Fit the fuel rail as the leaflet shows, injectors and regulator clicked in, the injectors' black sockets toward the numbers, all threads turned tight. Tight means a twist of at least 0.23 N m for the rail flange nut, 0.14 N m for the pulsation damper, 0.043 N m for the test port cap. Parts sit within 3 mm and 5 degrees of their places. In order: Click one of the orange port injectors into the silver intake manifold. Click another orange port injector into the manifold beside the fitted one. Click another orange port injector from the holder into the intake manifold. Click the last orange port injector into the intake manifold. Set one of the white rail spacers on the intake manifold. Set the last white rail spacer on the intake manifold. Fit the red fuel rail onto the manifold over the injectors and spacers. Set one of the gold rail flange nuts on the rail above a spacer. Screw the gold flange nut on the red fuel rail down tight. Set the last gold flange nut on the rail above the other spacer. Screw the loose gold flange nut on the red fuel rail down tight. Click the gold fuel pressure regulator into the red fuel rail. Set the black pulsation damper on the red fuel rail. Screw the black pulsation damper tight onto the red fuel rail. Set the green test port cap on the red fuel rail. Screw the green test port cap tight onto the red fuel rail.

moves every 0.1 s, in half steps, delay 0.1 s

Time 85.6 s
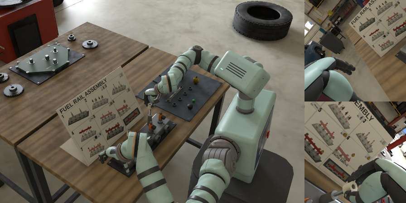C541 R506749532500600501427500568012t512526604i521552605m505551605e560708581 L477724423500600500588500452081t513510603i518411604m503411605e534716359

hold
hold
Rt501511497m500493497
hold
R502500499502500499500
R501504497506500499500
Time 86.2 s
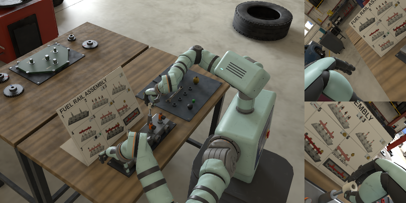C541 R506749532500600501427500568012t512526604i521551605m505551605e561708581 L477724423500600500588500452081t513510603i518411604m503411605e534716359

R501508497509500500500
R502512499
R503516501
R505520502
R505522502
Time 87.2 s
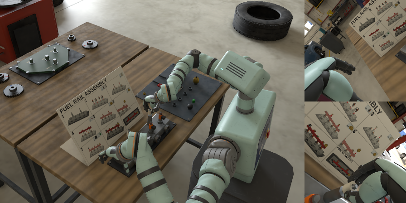C541 R506759532501600505427497568013t512526604i521551605m505551605e559714579 L477724423500600500588500452081t513510603i518411604m503411605e534716359

R503506501
hold
hold
R503498501t502509498i499497499m500495498
R503496501t501503499i500499499m500498499
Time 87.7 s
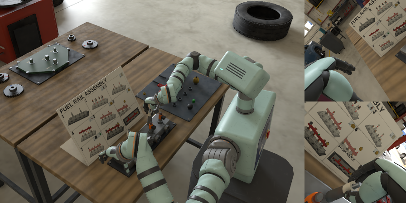C541 R506761532501600505427497568012t512526604i521551605m505551605e559715579 L477724423500600500588500452081t513510603i518411604m503411605e534716359

Rt500499500i500501500m500501500
Ri500501500m500501500
Rt500499500i500502500m500502500
Rt500498500i500503500m500503500
Rt500497500i500503500m500503500
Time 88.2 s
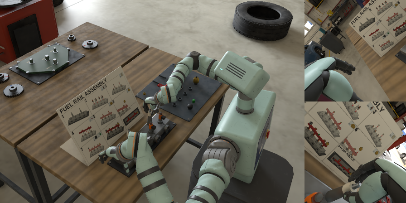C541 R506761532501600505427497568017t513524604i521554605m506553605e559715579 L477724423500600500588500452081t513510603i518411604m503411605e534716359

Rm500503500
R503496501m500503500
R503488501t500494500i500507501m500508500
R503480501t500494500
R503470501t500495500i499506500
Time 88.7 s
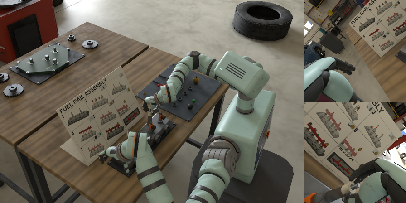C541 R506759532501600505427497568028t512519604i521560605m506560606e559715579 L477724423500600500588500452081t513510603i518411604m503411605e534716359

R505464502t500497500
R517474523
R530488550500498500500e536508543
R542502576500496500500e558530564
R549512592497494499500
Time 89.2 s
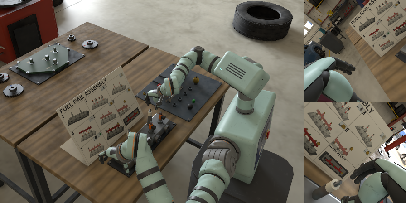C541 R510754539500600505426497567036t512515604i520564605m506563606e563711584 L477724423500600500588500452081t513510603i518411604m503411605e534716359

R549516599497494499500
R547518597500496500500
R542518597500496500500
R540518598500496500500e604536544
R539520601500496500500
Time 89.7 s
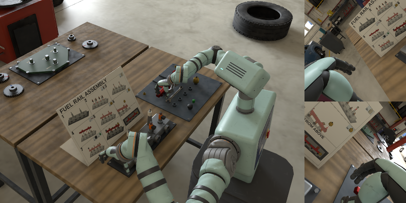C541 R522759566500600503423498564036t512515604i520564605m506564606e589721603 L477724423500600500588500452081t513510603i518411604m503411605e534716359

R538522601500496500500
R535522600498494501500
R533522601498494501500
R530524600500496500500
R529526601500496500500
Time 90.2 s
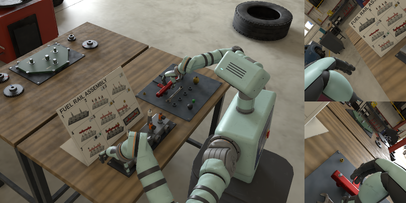C541 R531766594500600502420499560036t512515604i520564605m506564606e617724609 L478724423500600500588500452081t513510603i518411604m503411605e534716359

R525526598498494501500
R523524593498494501500
R518524577500496500500
R514522562
R510520548500498500500
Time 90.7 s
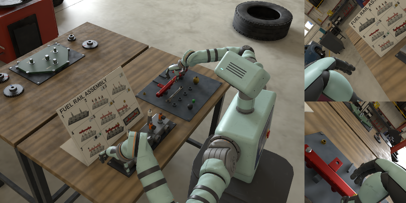C541 R537774619500600500417500556036t512515604i520564605m506564606e630722609 L478724423500600500588500452081t513510603i518411604m503411605e534716359

R507520536
R505520522
R505520511
R504518505500498500500
R502516499
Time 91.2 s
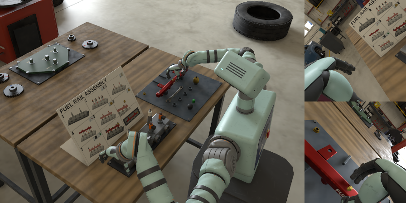C541 R538780626500600500417500555036t512515604i520564605m506564606e631725609 L477724423500600500588500452081t513510603i518411604m503411605e534716359

R499512498
R500508500
R502504499
hold
hold
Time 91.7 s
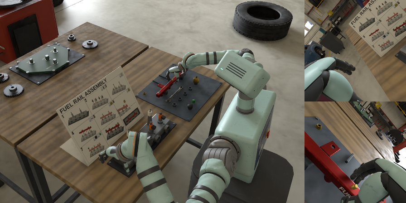C541 R538783626500600500416500555036t512515604i520564605m506564606e631727608 L477724423500600500588500452081t513510603i518411604m503411605e534716359

hold
hold
hold
R501496497
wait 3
R503498501t500505500i500496500m500494499
R503500501
Rt500505500i500496500m500495500
